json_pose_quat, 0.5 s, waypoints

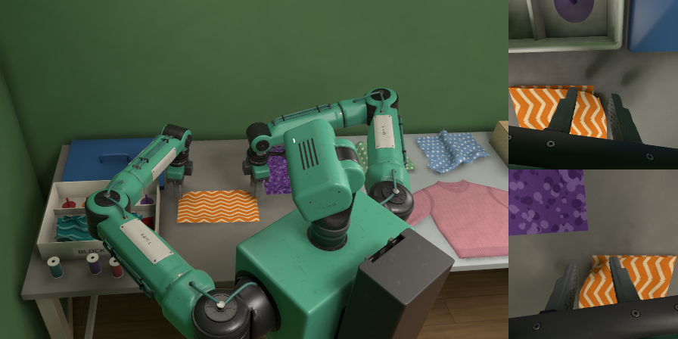R 525 -243 37, 0 0 -100, -90 43 0, 38. L 670 -44 38, 1 0 -100, 69 -72 0, 38. Base. Camera -326 565 1136, 55 -52 -66, -65 -76 5
{"right": {"position": [0.525, -0.243, 0.037], "rotation": [0.001, -0.533, 0.846, 0.000], "gripper": 0.038}, "left": {"position": [0.670, -0.044, 0.038], "rotation": [0.001, 0.928, 0.373, 0.003], "gripper": 0.038}, "base": [0.000, 0.000, 0.000]}

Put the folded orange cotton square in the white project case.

{"right": {"position": [0.523, -0.241, 0.036], "rotation": [0.001, -0.672, 0.741, -0.002], "gripper": 0.046}, "left": {"position": [0.667, -0.043, 0.038], "rotation": [0.000, 0.976, 0.217, 0.002], "gripper": 0.046}}
